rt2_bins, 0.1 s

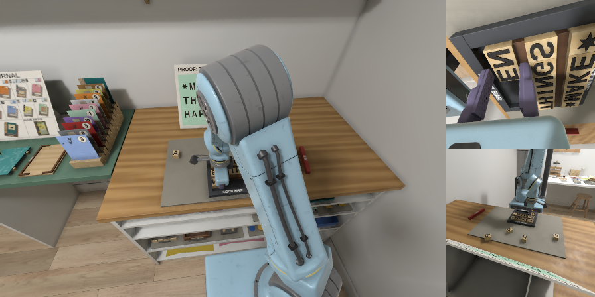R 421 138 44, 0 0 -100, 100 0 0, 36. Camera 20 175 620, 68 -8 -72, -12 -99 0

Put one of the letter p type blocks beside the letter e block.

0 128 128 131 128 128 128 100
